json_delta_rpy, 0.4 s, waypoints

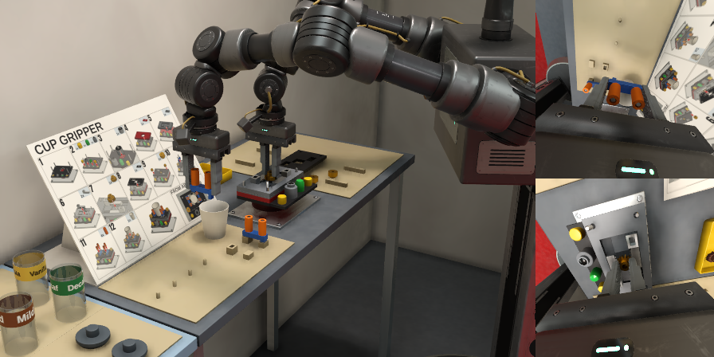R 534 -19 92, 0 0 -100, 88 -47 0, 16. L 661 219 150, 0 0 -100, 88 -47 0, 55. Base. Camera 454 1579 728, 5 -92 -38, -100 -5 0

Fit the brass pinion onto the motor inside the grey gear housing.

{"right": {"position": {"x": -0.5, "y": -1.9, "z": -1.2}, "rotation": {"roll": 0.1, "pitch": 0.1, "yaw": 0.0}, "grip": 0.09}, "left": {"position": {"x": 0.2, "y": 0.0, "z": 0.1}, "grip": 0.44}}
